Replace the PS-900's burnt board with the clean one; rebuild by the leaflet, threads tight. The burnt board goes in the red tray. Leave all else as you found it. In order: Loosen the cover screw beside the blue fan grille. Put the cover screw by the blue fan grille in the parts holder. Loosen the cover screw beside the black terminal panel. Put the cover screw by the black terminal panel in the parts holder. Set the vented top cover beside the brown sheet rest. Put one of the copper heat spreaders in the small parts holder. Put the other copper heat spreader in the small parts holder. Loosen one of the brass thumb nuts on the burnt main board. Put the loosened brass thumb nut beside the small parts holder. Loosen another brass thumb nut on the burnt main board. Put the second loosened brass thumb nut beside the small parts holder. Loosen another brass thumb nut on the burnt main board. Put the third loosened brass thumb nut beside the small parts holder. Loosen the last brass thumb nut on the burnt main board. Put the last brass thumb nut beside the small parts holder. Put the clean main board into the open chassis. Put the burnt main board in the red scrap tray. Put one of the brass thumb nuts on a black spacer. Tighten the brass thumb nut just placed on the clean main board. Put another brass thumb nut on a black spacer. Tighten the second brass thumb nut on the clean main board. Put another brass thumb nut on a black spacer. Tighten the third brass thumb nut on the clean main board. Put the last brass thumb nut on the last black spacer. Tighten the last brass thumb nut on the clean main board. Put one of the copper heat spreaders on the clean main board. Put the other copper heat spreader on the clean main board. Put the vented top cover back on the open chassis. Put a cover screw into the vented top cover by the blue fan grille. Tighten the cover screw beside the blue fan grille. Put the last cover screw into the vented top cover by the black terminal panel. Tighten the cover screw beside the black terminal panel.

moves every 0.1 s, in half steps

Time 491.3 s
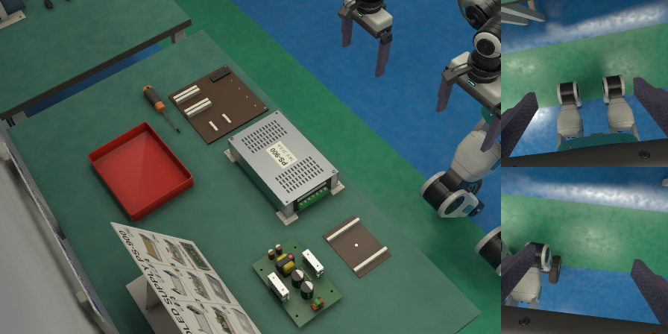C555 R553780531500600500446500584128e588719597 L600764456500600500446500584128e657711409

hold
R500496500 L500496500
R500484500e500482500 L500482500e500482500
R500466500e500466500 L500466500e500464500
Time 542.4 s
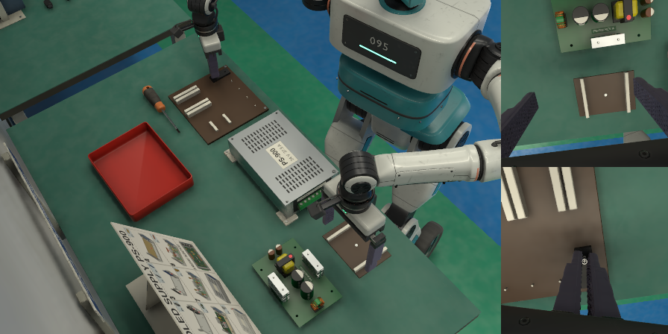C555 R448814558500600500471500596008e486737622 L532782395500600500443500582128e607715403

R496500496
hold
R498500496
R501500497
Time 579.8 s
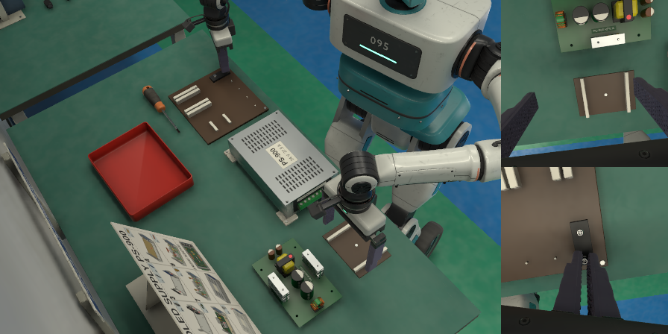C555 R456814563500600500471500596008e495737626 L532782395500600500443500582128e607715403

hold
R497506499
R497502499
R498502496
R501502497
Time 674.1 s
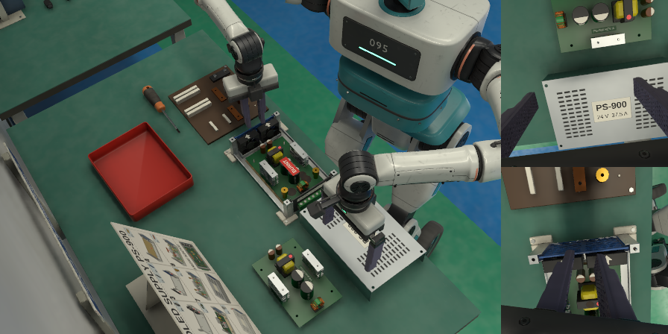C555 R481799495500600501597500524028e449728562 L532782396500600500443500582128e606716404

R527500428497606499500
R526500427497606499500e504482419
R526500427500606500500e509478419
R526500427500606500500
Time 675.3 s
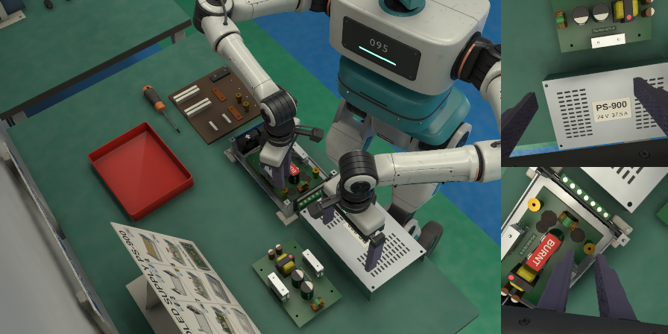C555 R497801451500600500459500409028e461721514 L532782396500600500443500582128e606716404

R503524487499520498500
hold
hold
hold
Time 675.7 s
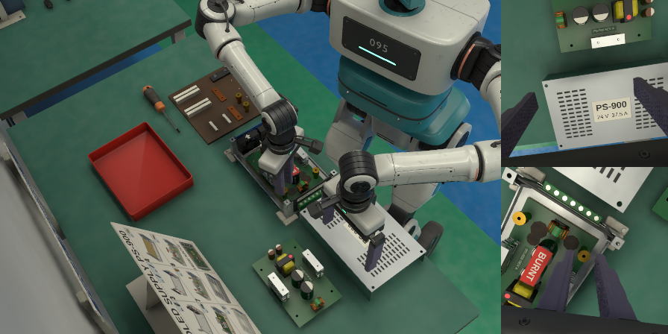C555 R498805448500600500447501415028e462723513 L532782396500600500443500582128e606716404

R501514502
R501530502
R501532502
R500526500500500500472
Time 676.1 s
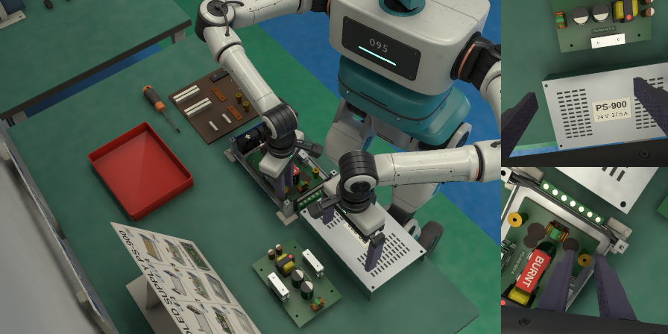C555 R498809448500600500447500415028e462725512 L532782396500600500443500582128e606716404

hold
R500504500
hold
hold
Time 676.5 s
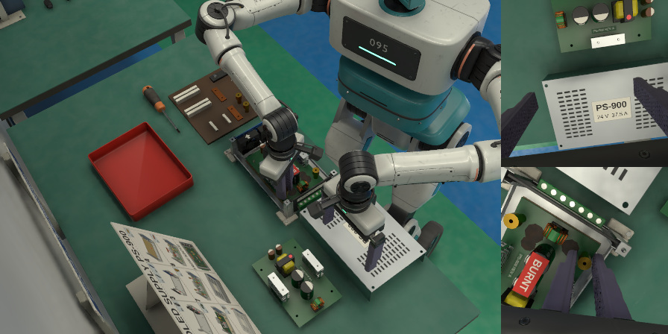C555 R498811448501600500447500415021e462726512 L532782396500600500443500582128e606716404

hold
R500500500500492500500
R500500500500452500500
R500500500498408501500
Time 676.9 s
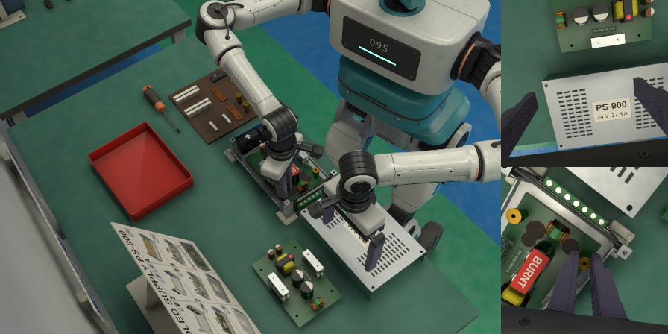C555 R498811448501600500461500408016e462727512 L532782396500600500443500582128e606716404

R500500500498390501500
R500500500500386500500
R500500500500386500500
R500500500500386500500e500500500
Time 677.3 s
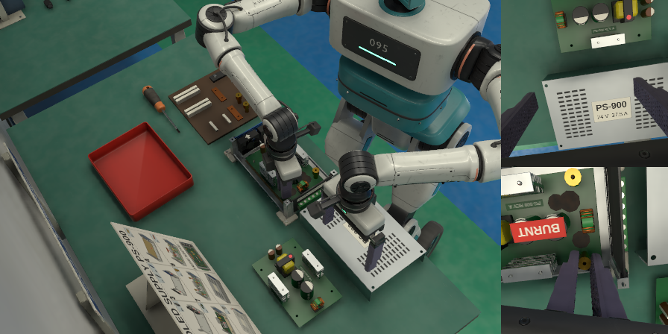C555 R498811448500600500543500410016e461729512 L532782396500600500443500582128e606716404

R500500500500386500500
R500500500500384500500
R500500500500384500500
R500500500500386500500
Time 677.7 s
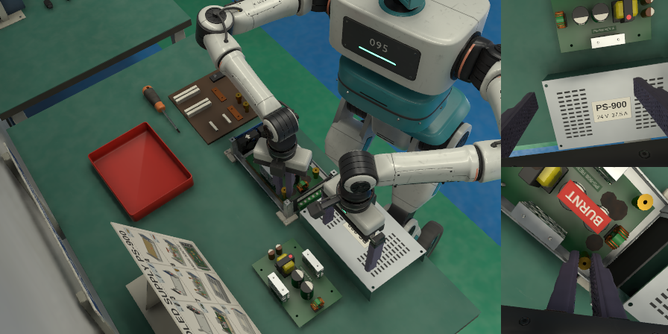C555 R498811448500600500597500474016e461730512 L532782396500600500443500582128e606716404

R500500500500386500500
R500500500500386500500
R500500500499386498500
R500500500499386498500
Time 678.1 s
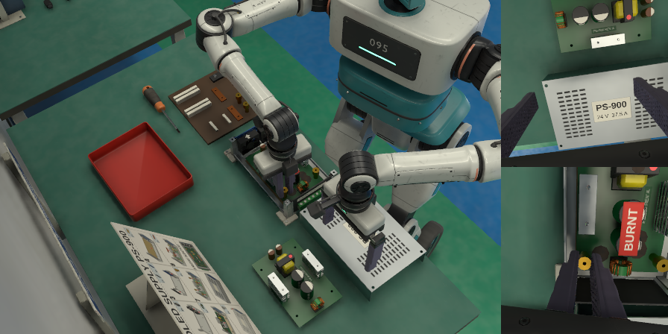C555 R498811448500600500583500556016e460732512 L532782396500600500443500582128e606716404

R500500500500384500500e500500500
R500500500500384500500
R500500500500386500500
R500500500500386500500
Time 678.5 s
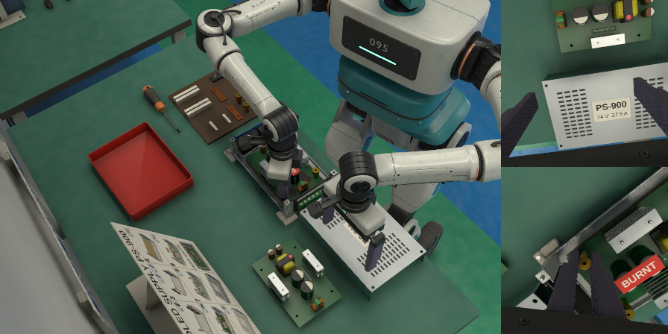C555 R498811448500600500510500599016e460733512 L532782396500600500443500582128e606716403

R500500500500386500500
R500500500500386500500
R500500500500386500500
R500500500500386500500e500502500
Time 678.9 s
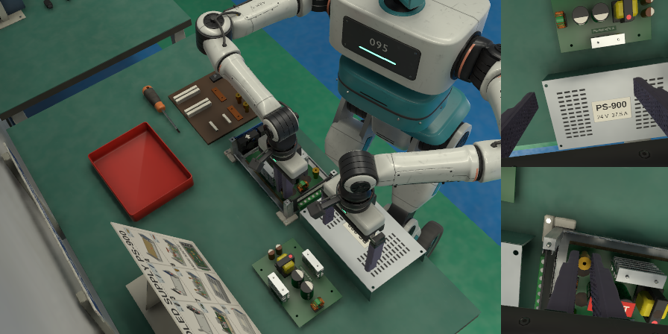C555 R498811448500600500431500573016e460735513 L532782396500600500443500582128e606716403

R500500500500384500500
R500500500500384500500
R500500500500386500500
R500500500500402500510
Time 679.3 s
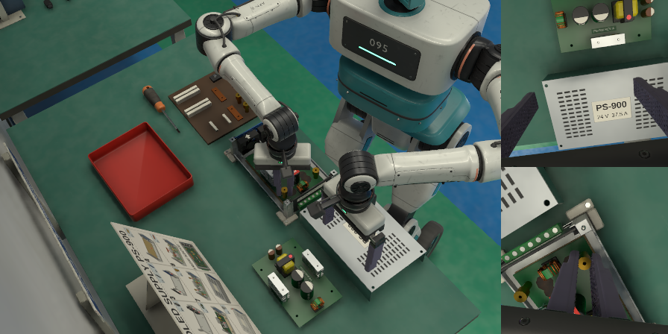C555 R498811448500600500400500495016e460736513 L532782396500600500443500582128e606716404

R500500500500484500508e499494503
R500500500500570500500
R500500500500612500500
R500500500500620500500
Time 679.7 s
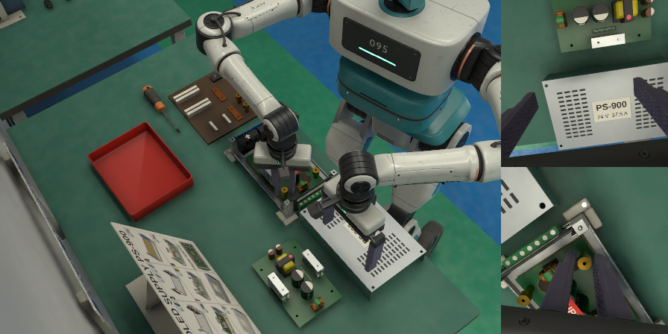C555 R498811448500600500403500524024e460735513 L532782396500600500443500582128e606716404

R500500500500620500500
R500500500500618500500
R500500500500618500500e499490503
R500500500499620498500
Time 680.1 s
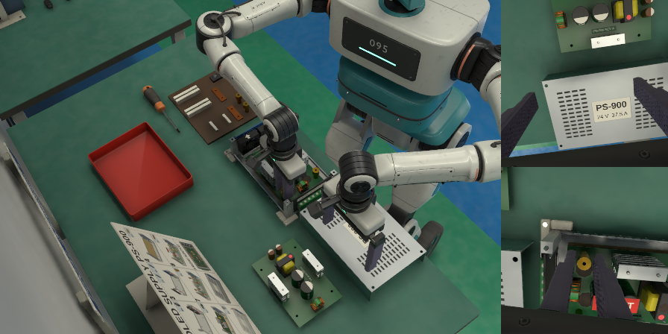C555 R498811448500600500458500591024e460734512 L532782396500600500443500582128e606716404

R500500500500620500500
R500502500500618500500
R500500500500618500500
R500500500500620500500
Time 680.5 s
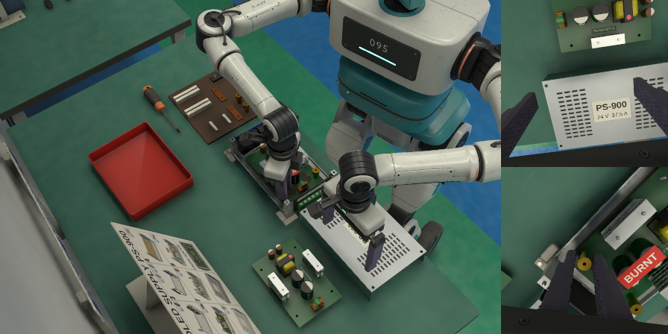C555 R498811448500600500534500594024e460733512 L532782396500600500443500582128e606716404

R500500500500620500500e502488499
R502500499500618500500
R500498500500618500500
R500500500500620500500
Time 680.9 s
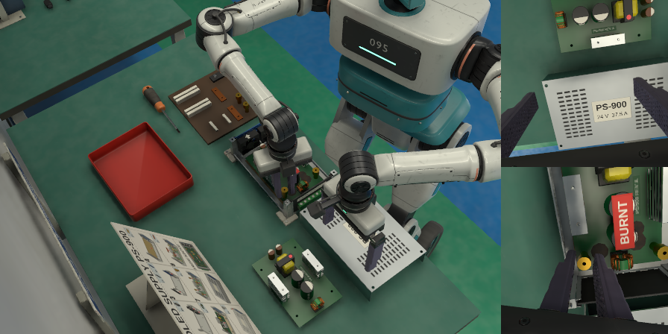C555 R498811448500600500598500521024e461731512 L532782396500600500443500582128e606716404

R500500500500620500500
R500500500500618500500
R500500500500618500500e504484498
R500500500500620500500
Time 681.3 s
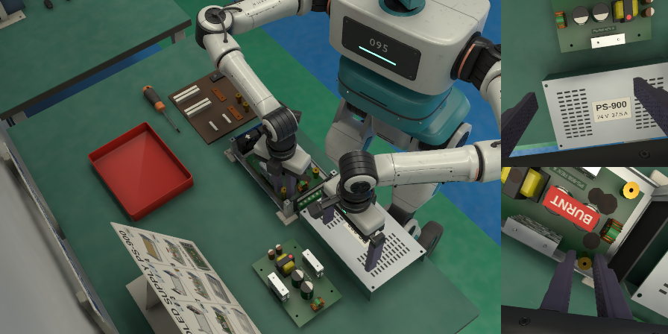C555 R498811448501600500584500445024e461729512 L532782396500600500443500582128e606716404

R500500500500620500500
R500500500500618500500
R500500500501618502500
R500500500501620502500
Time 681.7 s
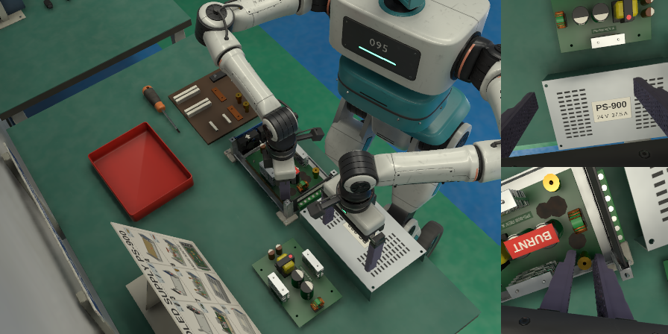C555 R498811448500600500509500400024e461727512 L532782396500600500443500582128e606716404

R500500500500620500500
R501500502499610498476
R500500500500570500500
R500500500500526500500
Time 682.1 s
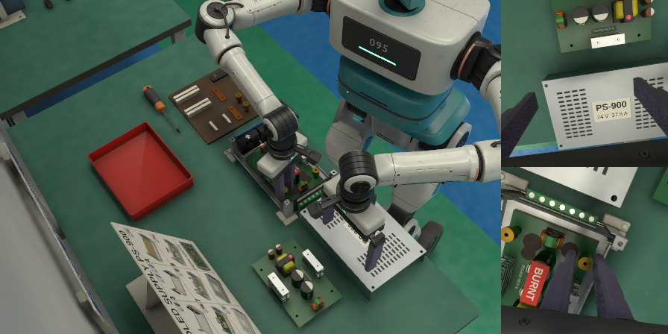C555 R498811448500600500431500428024e462726512 L532782396500600500443500582128e606716404

R500500500
hold
hold
hold
hold
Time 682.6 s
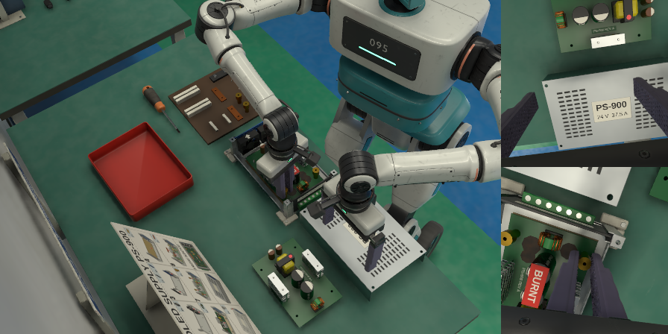C555 R498811448500600499429500429016e462726512 L532782396500600500443500582128e606716404

R500500500502450499500
R500500500500400500500
R500500500500382500500e498506501
R500500500500382500500
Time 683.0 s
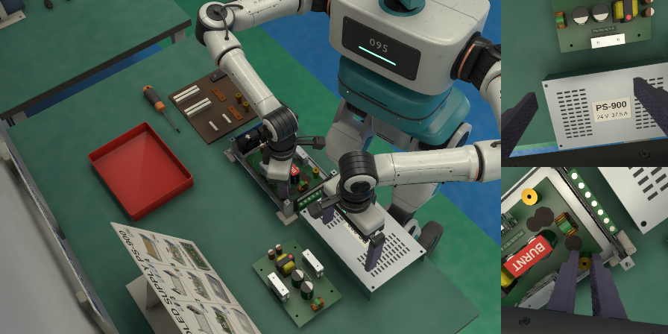C555 R498811448500600500492500400016e461727512 L532782396500600500443500582128e606716404

R500500500500382500500
R500500500500380500500
R500500500500380500500
R500500500500382500500
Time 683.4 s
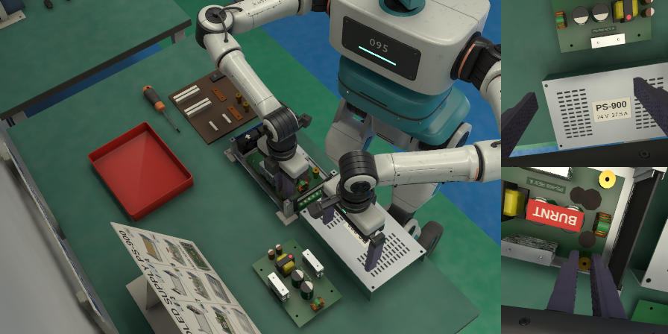C555 R498811448500600500573500432016e461730512 L532782396500600500443500582128e606716404

R500500500500382500500e497504504
R500500500500380500500
R500500500500380500500
R500500500500380500500
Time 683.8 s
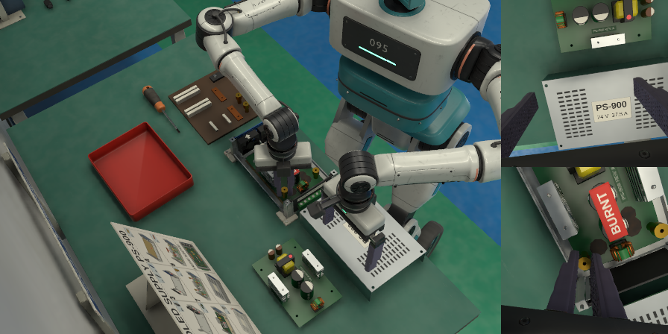C555 R498811448500600500599500514016e461731512 L532782396500600500443500582128e606716404

R500500500500380500500
R500500500500380500500e497504504
R500500500500382500500
R500500500500382500500
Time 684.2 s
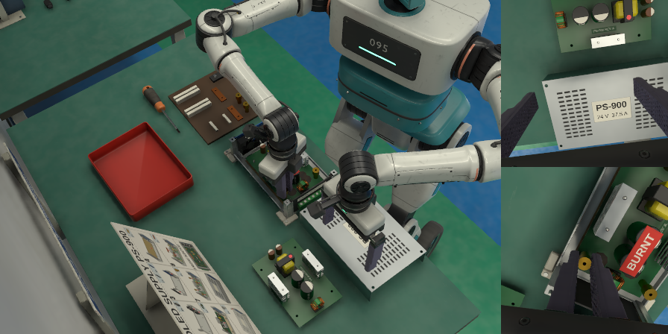C555 R498811448500600500550500586016e460733512 L532782396500600500443500582128e606716404

R500500500500380500500
R500500500500380500500e500500500
R500500500500382500500
R500500500500382500500
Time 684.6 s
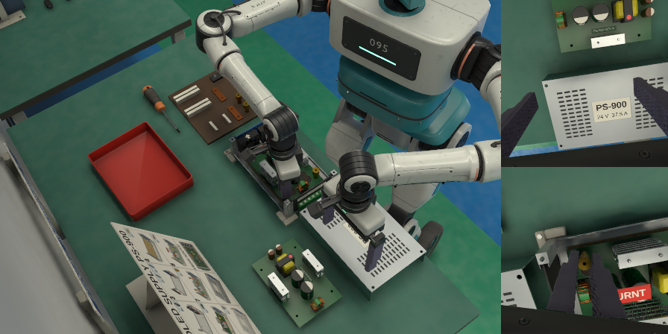C555 R498811448500600500464500593016e460733513 L532782396500600500443500582128e606716404

R500500500500380500500
R500500500500380500500
R500500500500380500500
R500500500500380500500
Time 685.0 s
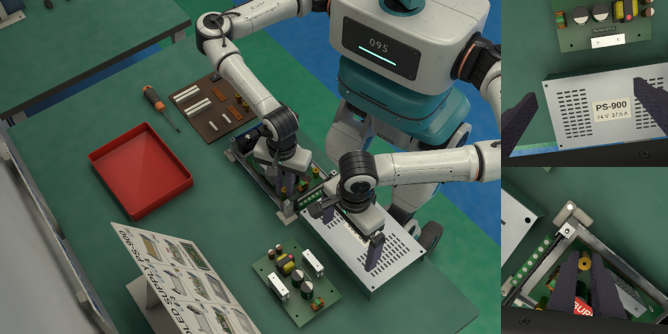C555 R498811448500600500408500540016e460735513 L532782396500600500443500582128e606716404

R500500500500382500500e500500500
R500500500500398500510
R500500500500480500508
R500500500500570500500
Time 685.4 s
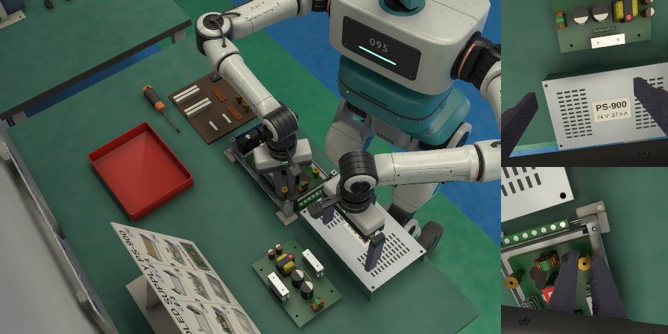C555 R498811448500600500400500491016e460735513 L532782396500600500443500582128e606716403

R500500500500612500500
R500500500500618500500e499492503
R500500500500618500500
R500500500500620500500
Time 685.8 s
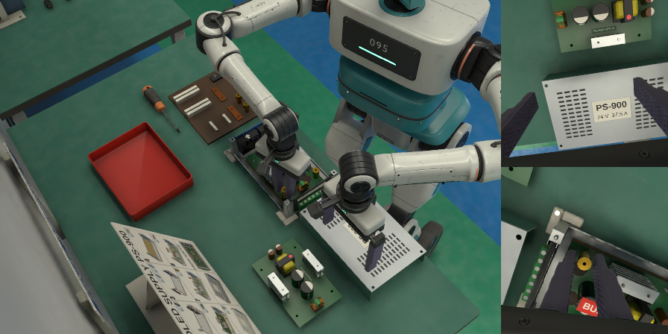C555 R498811448500600500430500571024e460734513 L532782396500600500443500582128e606716404

R500500500500620500500
R500500500500620500500
R500500500500620500500e502488499
R500500500499618498500
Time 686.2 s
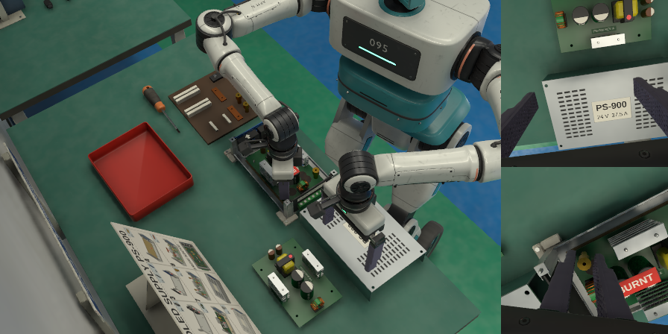C555 R498811448500600500502500600024e460733512 L532782396500600500443500582128e606716404

R500500500499618498500
R500500500500620500500
R500500500500620500500
R500500500500618500500
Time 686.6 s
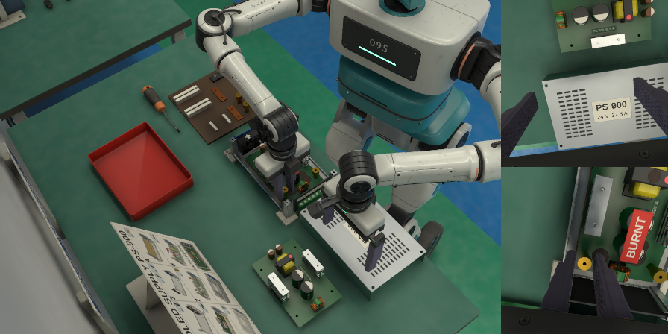C555 R498811448500600500586500552024e460732512 L532782396500600500443500582128e606716404

R500500500500618500500e502490499
R500500500500618500500
R500500500500620500500
R500500500500620500500
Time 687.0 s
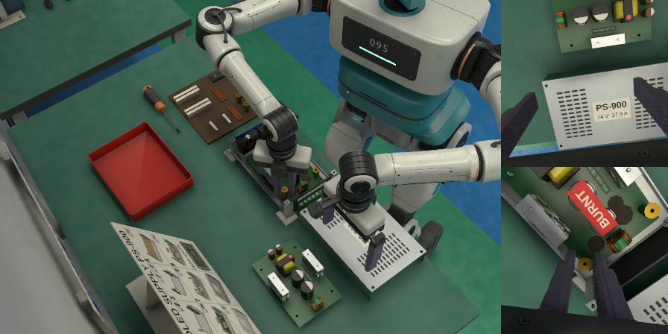C555 R498811448500600500597500476024e461731512 L532782396500600500443500582128e606716404

R500500500500618500500
R500500500500618500500e504484498
R500500500500620500500
R502498499500620500500
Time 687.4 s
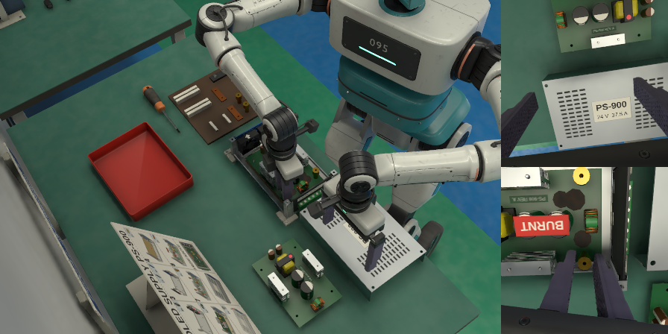C555 R498811448500600500531500405024e461728512 L532782396500600500443500582128e606716404

R501500502500618500500
R500500500500618500500
R500500500500620500500
R500500500500612500476
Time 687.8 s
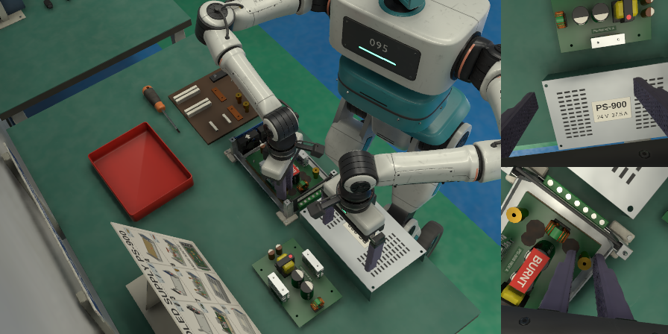C555 R498811448500600500455500411024e461727512 L532782396500600500443500582128e606716404

R500500500500570500500
hold
R500500500500504500500
hold
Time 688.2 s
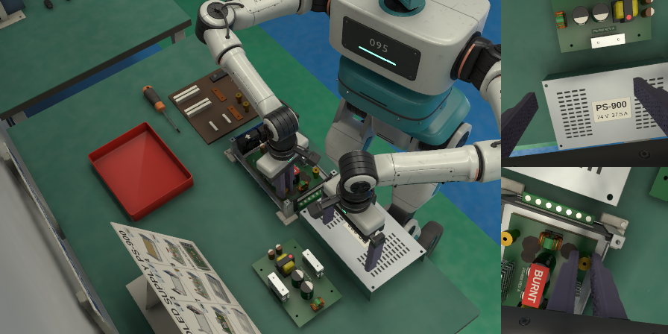C555 R498811448500600500429500429016e462726512 L532782396500600500443500582128e606716404

hold
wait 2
R500500500500450500500
R500500500500400500500
R500500500500382500500
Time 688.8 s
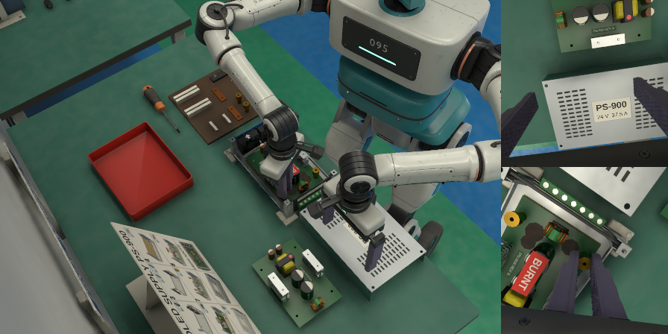C555 R498811448500600500459500409016e461727512 L532782396500600500443500582128e606716404

R500500500500382500500e501504497
R500500500500380500500
R500500500500380500500
R500500500500382500500
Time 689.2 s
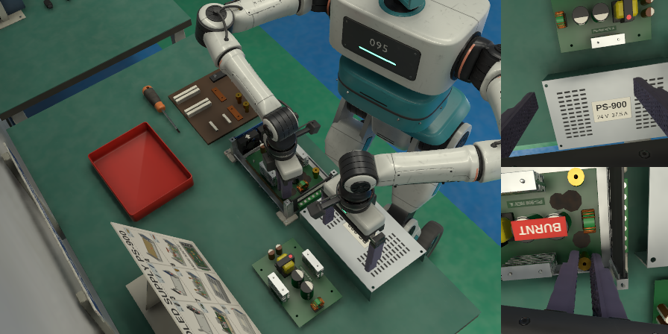C555 R498811448500600500546500411016e461729512 L532782396500600500443500582128e606716404

R500500500500382500500
R500500500500380500500
R500500500500380500500
R500500500500380500500
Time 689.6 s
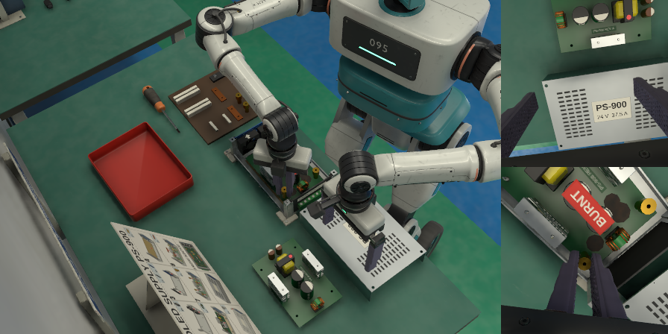C555 R498811448500600500598500481016e460731512 L532782396500600500443500582128e606716404

R500500500500380500500e500500500
R500500500500382500500
R500500500500382500500
R500500500500380500500
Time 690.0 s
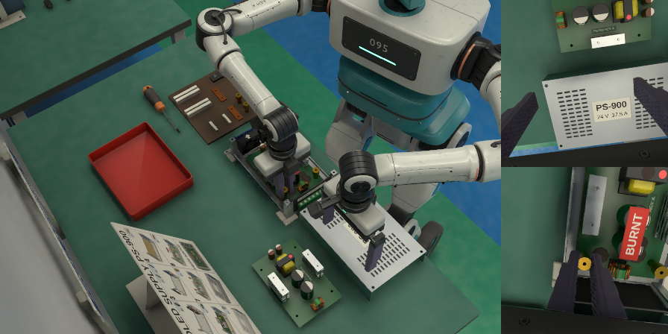C555 R498811448500600500576500565016e460732512 L532782396500600500443500582128e606716404

R500500500500380500500
R500500500500380500500
R500500500500380500500
R500502500500382500500e500500500
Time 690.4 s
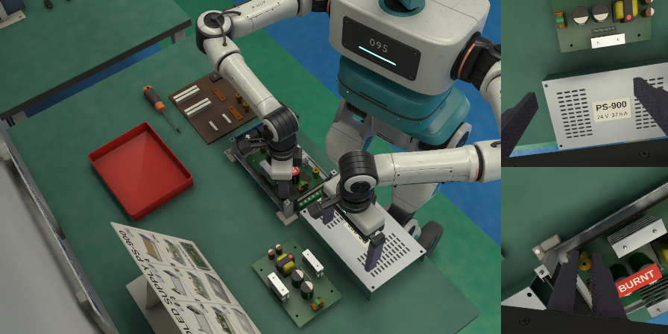C555 R498811448500600500496500600016e460734512 L532782396500600500443500582128e606716404

R500502500500382500500
R500502500500380500500
R500502500500380500500
R500502500500380500500
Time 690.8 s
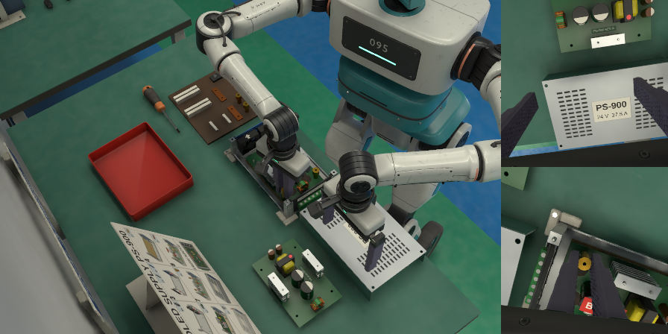C555 R498811448500600500419500559016e460735512 L532782396500600500443500582128e606716404

R500502500500382500500
R500502500500382500500
R500502500500396500510
R500502500500480500508e499494503
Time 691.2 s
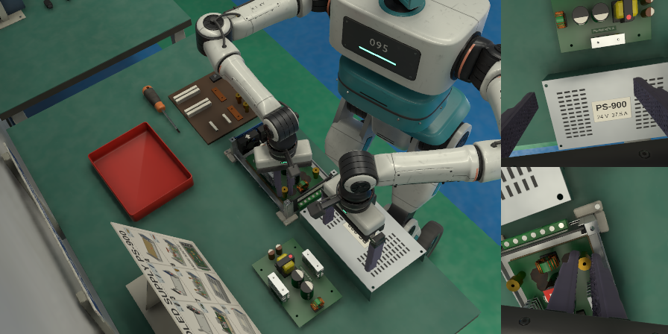C555 R498811448500600500402500478016e460736513 L532782396500600500443500582128e606716404

R500502500500570500500
R500502500500612500500
R500500500500620500500
R500498500500620500500
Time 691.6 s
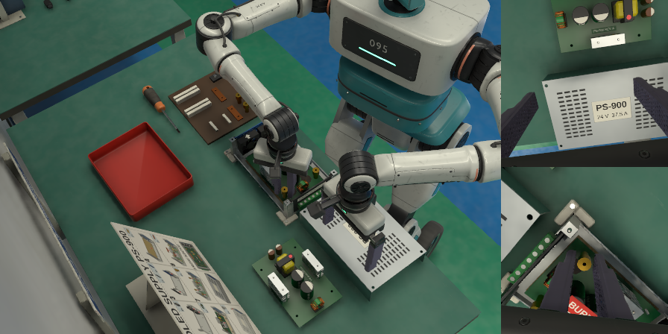C555 R498811448500600500411500545024e460735512 L532782396500600500443500582128e606716404

R500498500500620500500
R500500500499618498500e499490503
R500500500499618498500
R500500500500620500500
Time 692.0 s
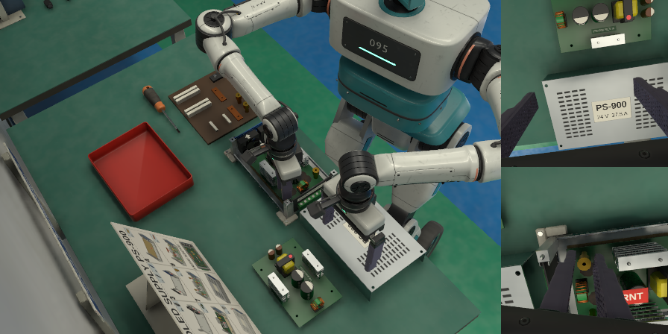C555 R498811448500600500479500598024e460733513 L532782396500600500443500582128e606716404

R500500500500620500500
R500500500500618500500
R500500500500618500500
R500500500500620500500
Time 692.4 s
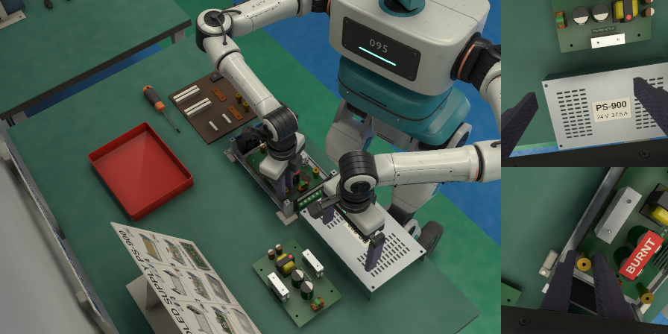C555 R498811449500600500554500584024e460733513 L532782396500600500443500582128e606716404

R500500500500620500500
R500500500500618500500e502488499
R500500500500618500500
R500500500500620500500
